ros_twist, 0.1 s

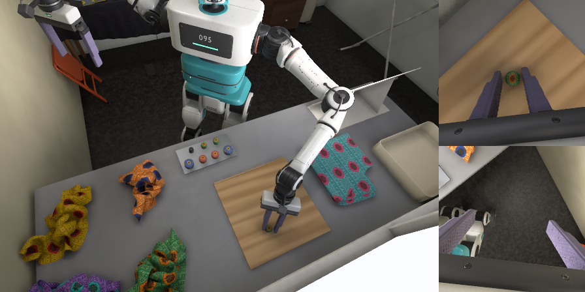R 385 -356 424, 0 0 -100, 0 -100 0, 128. L 592 438 37, 40 5 -91, 13 -99 0, 35. Base. Camera 858 283 954, -50 -14 -85, -34 94 5

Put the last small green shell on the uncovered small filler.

right_twist: {linear: {x: 0.000, y: 0.000, z: 0.000}, angular: {x: 0.00, y: 0.00, z: 0.00}}
right_gripper: {position: 0.128}
left_twist: {linear: {x: -0.002, y: -0.005, z: -0.027}, angular: {x: 0.00, y: 0.00, z: 0.00}}
left_gripper: {position: 0.035}
cmd_vel: {linear: {x: 0.000, y: 0.000}, angular: {z: 0.00}}
